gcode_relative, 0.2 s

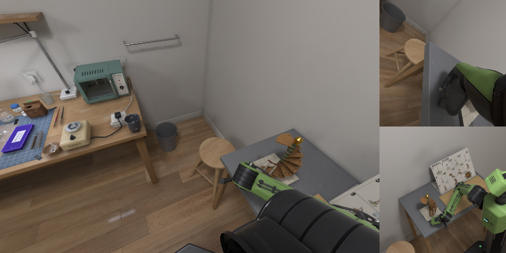R 267 -407 -1, -28 -22 -93, 74 -67 -6, 0, tips 17 37 105, 19 56 107, 6 44 68, -10 42 60. Base. Head -29 46. Camera 121 -39 656, 61 -33 -72, -48 -88 0

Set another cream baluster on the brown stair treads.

G91 G1 X-0.1 Y0.1 Z6.6 A0.0 B0.0 C0.0 S0.4
M100 (thumb) 0.8 1.0 0.3
